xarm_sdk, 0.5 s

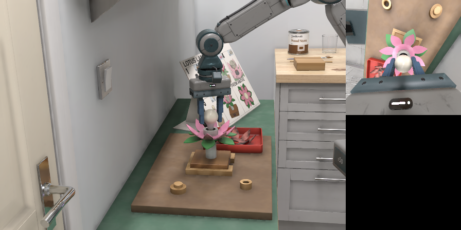R 576 -73 173, 0 0 -100, 99 13 0, 43. Camera 821 1275 634, -9 -95 -31, -99 11 -4
arm.set_servo_cartesian([576.3, -72.9, 173.3, 179.8, -0.1, 97.2])
arm.set_gripper_position(335)

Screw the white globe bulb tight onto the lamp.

arm.set_servo_cartesian([575.5, -73.0, 172.0, 180.1, 0.0, 34.0])
arm.set_gripper_position(289)
